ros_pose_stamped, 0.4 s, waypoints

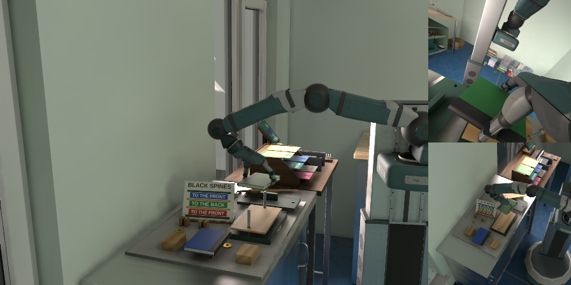R -2 -520 169, -22 17 -96, 37 93 8, 96, tips 15 -11 123, 21 104 125, 4 104 126. Base. Camera 1576 -430 667, -96 -15 -22, -15 99 -2
pose: {position: {x: -0.0021, y: -0.5200, z: 0.1685}, orientation: {x: -0.182, y: -0.973, z: -0.063, w: 0.125}}
gripper: {position: 0.0960}
thumb: {thumb_x: 0.0149, thumb_y: -0.0113, thumb_z: 0.1233}
index: {index_x: 0.0205, index_y: 0.1037, index_z: 0.1248}
middle: {middle_x: 0.0045, middle_y: 0.1036, middle_z: 0.1257}
base: {forward: 0.0000, left: 0.0000, turn_left: 0.000}

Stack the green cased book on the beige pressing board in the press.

pose: {position: {x: 0.0628, y: -0.5223, z: 0.1613}, orientation: {x: -0.125, y: -0.982, z: -0.055, w: 0.130}}
gripper: {position: 0.0850}
thumb: {thumb_x: 0.0163, thumb_y: 0.0247, thumb_z: 0.1273}
index: {index_x: 0.0192, index_y: 0.0864, index_z: 0.1288}
middle: {middle_x: 0.0044, middle_y: 0.0889, middle_z: 0.1254}
